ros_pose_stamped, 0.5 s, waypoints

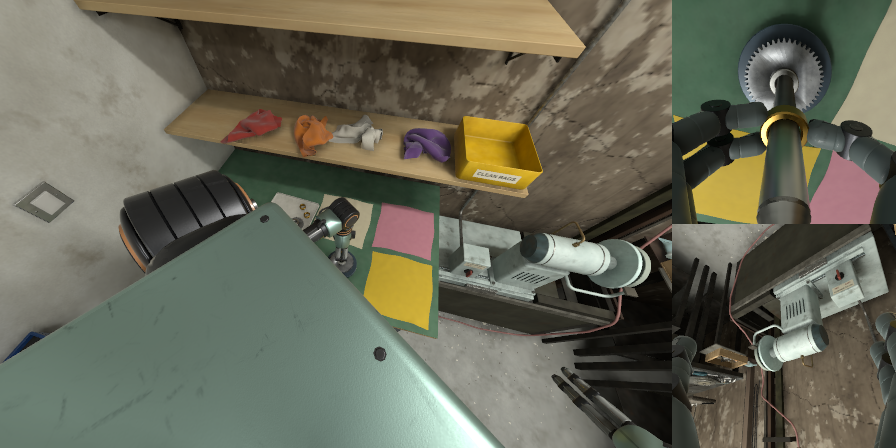R 418 -328 1162, 57 1 -82, 0 100 1, 126, tips 0 -75 146, 12 74 147, -12 74 147. L 359 316 930, 0 0 -100, 71 70 -1, 24, tips 0 23 129, 12 -18 130, -12 -19 130. Base. Head 49 57. Camera 98 52 1689, 36 41 -84, 75 -66 0
right_pose: {position: {x: 0.4182, y: -0.3276, z: 1.1617}, orientation: {x: 0.001, y: 0.955, z: 0.005, w: 0.296}}
right_gripper: {position: 0.1261}
right_thumb: {thumb_x: 0.0000, thumb_y: -0.0749, thumb_z: 0.1456}
right_index: {index_x: 0.0115, index_y: 0.0737, index_z: 0.1467}
right_middle: {middle_x: -0.0115, middle_y: 0.0737, middle_z: 0.1467}
left_pose: {position: {x: 0.3595, y: 0.3163, z: 0.9296}, orientation: {x: -0.387, y: -0.922, z: 0.002, w: 0.002}}
left_gripper: {position: 0.0243}
left_thumb: {thumb_x: 0.0000, thumb_y: 0.0229, thumb_z: 0.1293}
left_index: {index_x: 0.0115, index_y: -0.0184, index_z: 0.1303}
left_middle: {middle_x: -0.0115, middle_y: -0.0185, middle_z: 0.1303}
base: {forward: 0.0000, left: 0.0000, turn_left: 0.000}
head: {pan: 0.848, tilt: 1.001}

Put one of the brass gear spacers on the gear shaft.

right_pose: {position: {x: 0.4180, y: -0.3270, z: 1.1618}, orientation: {x: 0.000, y: 0.955, z: 0.005, w: 0.296}}
right_index: {index_x: 0.0115, index_y: 0.0736, index_z: 0.1468}
right_middle: {middle_x: -0.0115, middle_y: 0.0736, middle_z: 0.1468}
left_pose: {position: {x: 0.3595, y: 0.3162, z: 0.9298}, orientation: {x: -0.389, y: -0.921, z: 0.005, w: 0.004}}
left_gripper: {position: 0.0309}
left_thumb: {thumb_x: 0.0000, thumb_y: 0.0267, thumb_z: 0.1298}
left_index: {index_x: 0.0115, index_y: -0.0228, index_z: 0.1306}
left_middle: {middle_x: -0.0115, middle_y: -0.0231, middle_z: 0.1307}
base: {forward: 0.0001, left: 0.0000, turn_left: 0.000}
head: {pan: 0.847, tilt: 1.001}
